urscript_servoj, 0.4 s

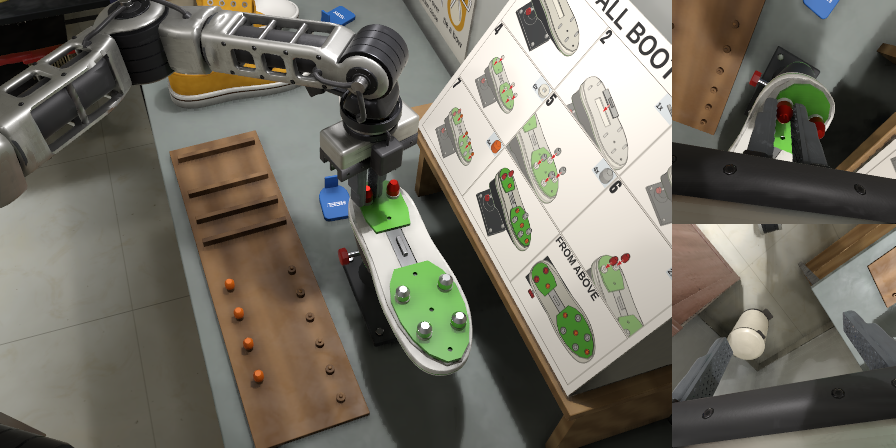R joints 127 34 -89 111 -53 99 -100, 321 -98 355, 0 0 -100, 0 100 0, 110. L joints 84 66 -75 85 -93 99 147, 464 418 178, 0 0 -100, 78 63 0, 16. Torso joints 358. Base. Camera 474 -176 873, -5 61 -79, 100 9 0
servoj([2.2148, 0.5983, -1.5475, 1.9324, -0.9304, 1.7280, -1.7470]) # right
rq_move(0) # right
servoj([1.4689, 1.1596, -1.3149, 1.4870, -1.6277, 1.7267, 2.5692]) # left
rq_move(219) # left
set_torso([0.358])
set_base([0.000, 0.000, 0.0000])

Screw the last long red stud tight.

servoj([2.2154, 0.5981, -1.5470, 1.9314, -0.9297, 1.7289, -1.7472]) # right
servoj([1.4946, 1.1614, -1.3494, 1.4842, -1.6139, 1.7164, 1.6825]) # left
rq_move(235) # left
set_base([0.000, 0.000, 0.0003])
